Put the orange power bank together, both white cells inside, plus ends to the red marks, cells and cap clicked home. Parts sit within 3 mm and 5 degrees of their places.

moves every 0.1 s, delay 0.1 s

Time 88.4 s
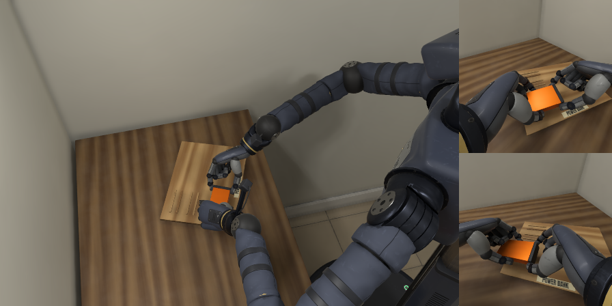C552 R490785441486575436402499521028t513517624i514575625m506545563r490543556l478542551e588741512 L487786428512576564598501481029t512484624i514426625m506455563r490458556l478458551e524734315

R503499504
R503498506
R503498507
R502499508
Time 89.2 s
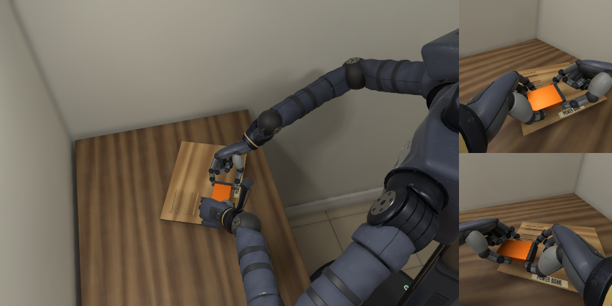C552 R491784445486575435402499520028t516517624i516576625m506545563r490543556l478542551e589740515 L487785429512576564598501480029t516485624i515426625m506455563r490458556l478458551e523735316

R500501501t501512498i501488498
R499501499t501500500i500499500
Rt501498500i500501500
R500500500t501497500i500502500
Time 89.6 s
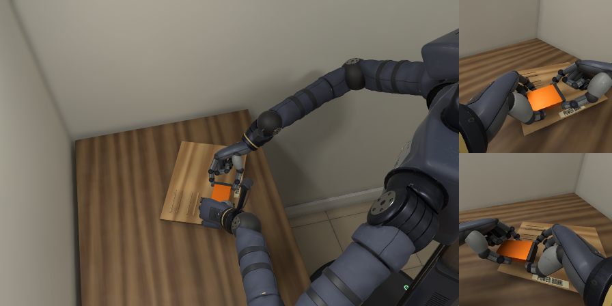C552 R491784444486575435402500520031t516515624i516577626m506545563r490543556l478542551e589741514 L487785429512576564598501480029t516485624i515426625m506455563r490458556l478458551e524735316

Rt500497500i500503500
Rt500493500i500507500m500499503r500499502l500499501
Rt499493500i499508500m500499506r500497503l501497503
Rm500500506r500499505l500499504
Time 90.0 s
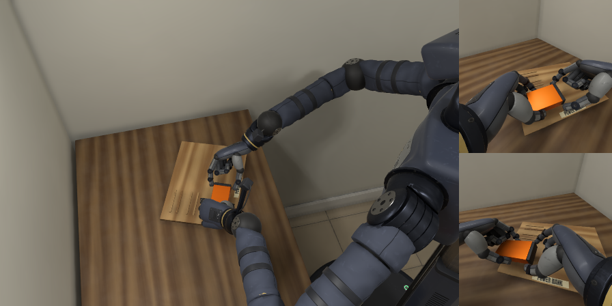C552 R491784444486575435402499521040t516509624i515584626m506544566r490542557l478541552e589741514 L487785429512576564598501481029t516485624i515426625m506455563r490458556l478458551e524735316

R501499503t499498500i500502500m500500506r500499504l501499503
R502498507m500500506l501499506
R504494514r500500502 L501501502498500501500t501477496
R505490520r500500502 L501503503496500501500
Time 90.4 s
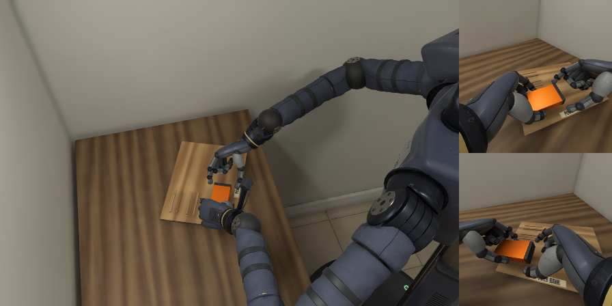C552 R492783447486575435402500521043t515507624i515586626m506544573r490541562l479539558e591739516 L487786429512577563598501481029t516485624i515426625m506455563r490458556l478458551e523735316

R505484524r500500502e508483517 L502506506492501502500
R506480525r500500502 L502509507490501503500
R506478525r500500502 L501510506491500502500e493505514
R506479523r500500502 L501509504493500502500e495504511
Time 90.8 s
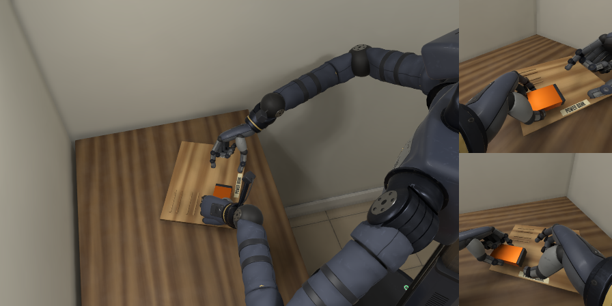C552 R494775458486575435402499521043t515507624i515586626m506544574r490541564l479539559e595732524 L488790431510584553598501480029t515485624i515426625m506455563r490458556l478458551e521738322

R504484517 L501507502e498504507
R503489511 L501507501t502482497i502517496
R502495505 L500505500500500500500t501494499i501506499
L500503500t500501500i500499500
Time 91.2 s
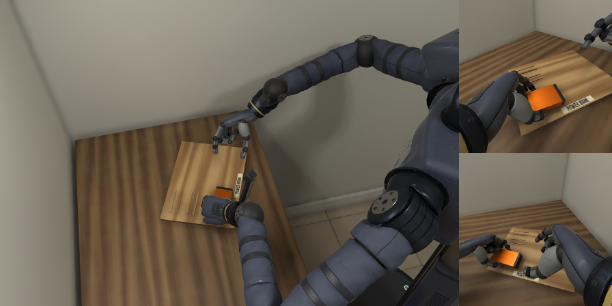C552 R495770464486575435402499521043t515507624i515586626m506544574r490541566l479539559e598729527 L488793432509586550598502480030t515485624i515425625m506455563r490458556l478458551e520739324

R500500500 Lt500502500i500498500
Lt500503500i500497500
Lt500504500i500496500
Lt500508500i500490500m500501505r500500503l501502502
Lt500505500i500492500m500502507r500501504l501503503
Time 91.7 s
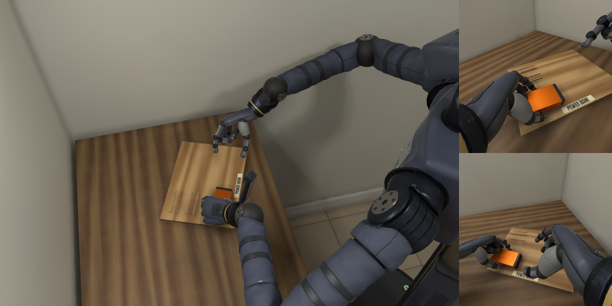C552 R495770464486575435402500521043t515507624i515586626m506544574r490541566l479539559e597729527 L488794432509586550598502480036t515489624i515421625m506455563r490458556l478458551e520739324

Lm500502507r500502507l501502506
Lm500500506r500500505
L500497499m500499504r499500505l500500503
L500492497m500499503r499500504l500500502
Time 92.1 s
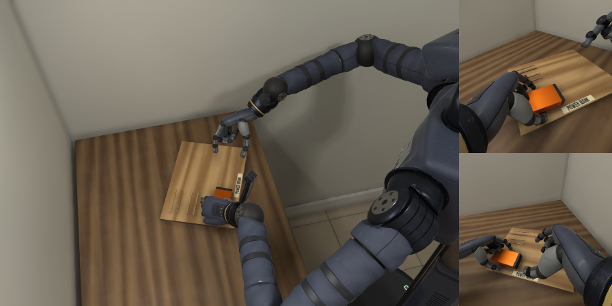C552 R495770464486575435402500521043t515507624i515586626m506544574r490541566l479539559e597729527 L488793432509586550598502480043t515493624i515414625m506457572r490459563l479461557e520739323

L499484495t500499500l500500502
L499476493r500501501
L498468490
L498464488
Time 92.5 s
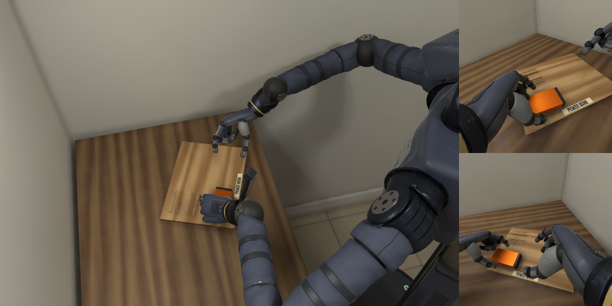C552 R495770464486575435402500521043t515507624i515586626m506544574r490541566l479539559e597729527 L487785429509586550598502480043t515493624i515414625m506456574r490460566l478461559e520733319

L497462487
L498465487
L498473490
L499482494
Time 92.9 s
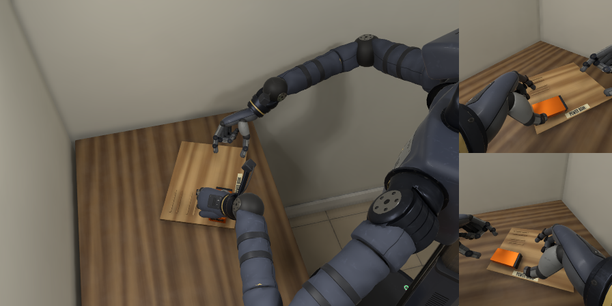C552 R495770464486575435402500521043t515507624i515586626m506544574r490541566l479539559e597729527 L486769424509586550598502480043t515493624i515414625m506456574r490460566l478461559e520724314

L499491497
hold
hold
hold
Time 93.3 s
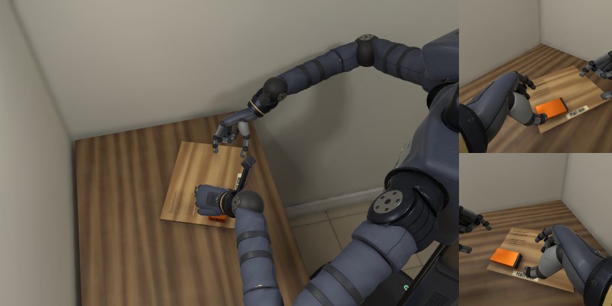C552 R495770464486575435402500521043t515507624i515586626m506544574r490541566l479539559e597729527 L486766422509586550598502480043t515493624i515414625m506456574r490460566l478461559e520723313

hold
hold
hold
hold
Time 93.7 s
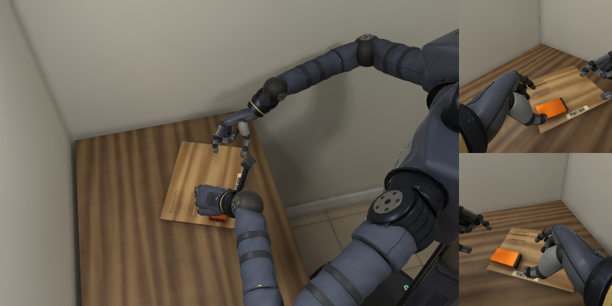C552 R495770464486575435402500521043t515507624i515586626m506544574r490541566l479539559e597729527 L486766422509586550598502480043t515493624i515414625m506456574r490460566l478461559e520723313

hold
hold
hold
hold
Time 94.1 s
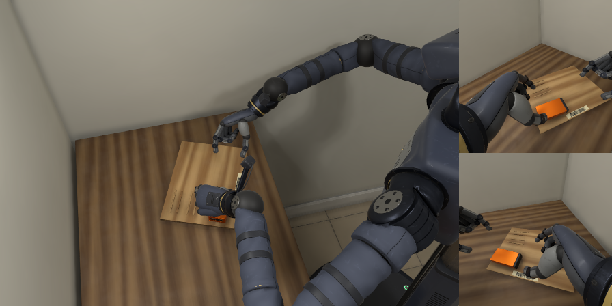C552 R495770464486575435402500521043t515507624i515586626m506544574r490541566l479539559e597729527 L486766422509586550598502480043t515493624i515414625m506456574r490460566l478461559e520723313

done
